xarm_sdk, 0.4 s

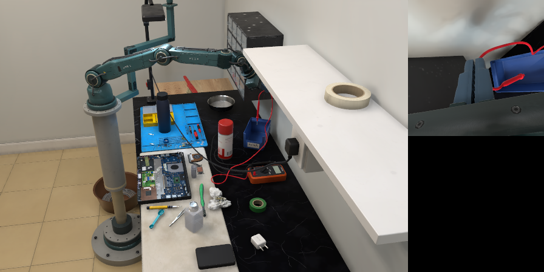R 673 364 287, 34 59 -74, 27 -81 -52, 1. Camera 1359 -1024 994, -51 68 -53, 81 59 -1
arm.set_servo_cartesian([673.1, 363.6, 287.2, -144.8, -25.6, 1.8])
arm.set_gripper_position(9)

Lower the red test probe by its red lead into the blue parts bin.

arm.set_servo_cartesian([673.1, 363.6, 287.3, -144.8, -25.6, 1.8])
arm.set_gripper_position(0)
